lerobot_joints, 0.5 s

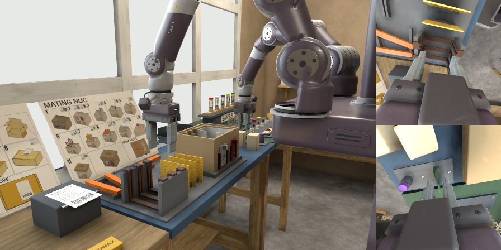R joints 28 51 23 70 1 36 -123, 484 -409 67, 1 1 -100, 100 7 1, 22. L joints 15 23 24 107 1 25 -101, 402 277 151, 1 -1 -100, -100 -8 -1, 56. Torso joints 757. Base. Camera -121 855 379, 58 -78 -21, -80 -60 -1
{"right_j1.pos": 27.8, "right_j2.pos": 50.6, "right_j3.pos": 22.5, "right_j4.pos": 70.0, "right_j5.pos": 0.9, "right_j6.pos": 36.3, "right_j7.pos": -122.7, "right_grip.pos": 24, "left_j1.pos": 14.9, "left_j2.pos": 22.6, "left_j3.pos": 24.5, "left_j4.pos": 107.1, "left_j5.pos": 1.2, "left_j6.pos": 25.3, "left_j7.pos": -101.4, "left_grip.pos": 60, "t1.pos": 757.0, "forward.pos": 0.0, "left.pos": 0.0, "turn_left.pos": 0.0}

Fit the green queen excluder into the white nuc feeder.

{"right_j1.pos": 27.8, "right_j2.pos": 52.5, "right_j3.pos": 22.9, "right_j4.pos": 69.0, "right_j5.pos": 0.9, "right_j6.pos": 35.0, "right_j7.pos": -122.7, "right_grip.pos": 24, "left_j1.pos": 15.0, "left_j2.pos": 22.6, "left_j3.pos": 24.5, "left_j4.pos": 107.2, "left_j5.pos": 1.2, "left_j6.pos": 25.3, "left_j7.pos": -101.4, "left_grip.pos": 60, "t1.pos": 757.0, "forward.pos": 0.0, "left.pos": 0.0, "turn_left.pos": 0.0}
